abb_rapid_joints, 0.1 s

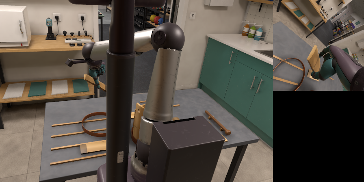R joints 27 18 58 101 -61 52 60, 551 106 251, 5 -21 -98, 99 -9 7, 37, tips 15 9 124, 15 77 125, 6 45 63, -10 43 56, -22 42 51. Torso joints 669. Base. Camera -422 251 729, 83 -30 -47, -31 -95 7
MoveAbsJ [26.6,18.1,58.2,100.8,-61.2,52.1,60.2], vmax, fine, tool0;
g_MoveTo 36.9;
Set_thumb [14.7,9.3,124.3];
Set_index [15.2,77.5,125.2];
Set_middle [6.3,44.9,63.0];
Set_ring [-9.8,42.6,55.8];
Set_little [-22.2,42.1,50.7];
Set_torso [669.0];
Set_base [0.0,0.0,0.0];

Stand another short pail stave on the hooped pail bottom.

MoveAbsJ [46.2,2.8,61.3,105.3,-32.8,39.4,39.2], vmax, fine, tool0;
g_MoveTo 21.9;
Set_thumb [15.2,22.3,123.5];
Set_index [16.2,65.1,123.5];
Set_ring [-9.9,42.4,56.0];
Set_little [-21.8,42.2,50.6];
Set_base [0.0,-0.1,0.0];
